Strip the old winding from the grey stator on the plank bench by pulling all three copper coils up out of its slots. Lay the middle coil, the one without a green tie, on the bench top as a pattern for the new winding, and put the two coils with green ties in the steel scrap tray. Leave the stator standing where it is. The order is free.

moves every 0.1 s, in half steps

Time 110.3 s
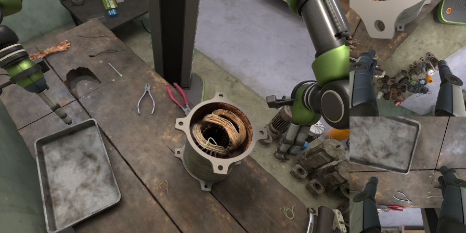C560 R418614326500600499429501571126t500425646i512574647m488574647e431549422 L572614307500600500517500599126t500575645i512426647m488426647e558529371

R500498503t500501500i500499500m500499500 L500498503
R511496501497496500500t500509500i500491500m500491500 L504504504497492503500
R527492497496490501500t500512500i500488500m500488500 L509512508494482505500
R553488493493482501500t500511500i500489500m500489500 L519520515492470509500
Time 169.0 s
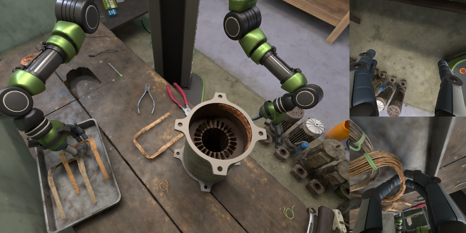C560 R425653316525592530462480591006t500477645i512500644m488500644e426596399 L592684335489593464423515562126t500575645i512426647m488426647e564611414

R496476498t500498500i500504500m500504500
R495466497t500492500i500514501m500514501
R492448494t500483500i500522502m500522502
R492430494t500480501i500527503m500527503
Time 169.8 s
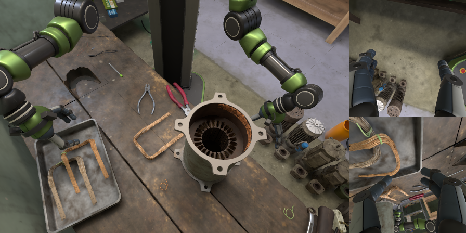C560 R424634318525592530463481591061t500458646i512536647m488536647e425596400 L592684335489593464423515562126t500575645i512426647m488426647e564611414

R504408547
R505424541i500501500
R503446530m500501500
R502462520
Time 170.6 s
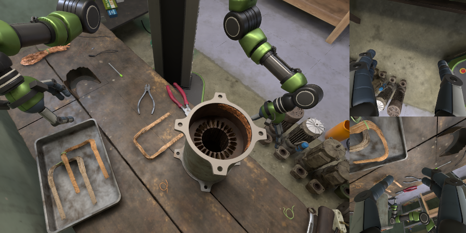C560 R425618326525592530462480591060t500460646i512537647m488538647e426597402 L592684335489593464423515562126t500575645i512426647m488426647e564611414

hold
hold
hold
hold
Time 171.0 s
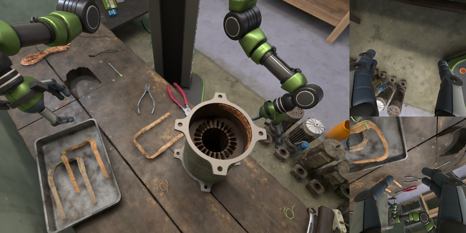C560 R425618326525592530462480591060t500460646i512537647m488538647e426597402 L592684335489593464423515562126t500575645i512426647m488426647e564611414

hold
hold
hold
hold
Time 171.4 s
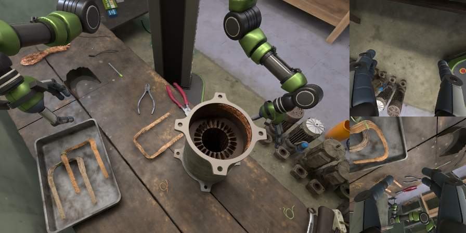C560 R425618326525592530462480591060t500460646i512537647m488538647e426597402 L592684335489593464423515562126t500575645i512426647m488426647e564611414

done
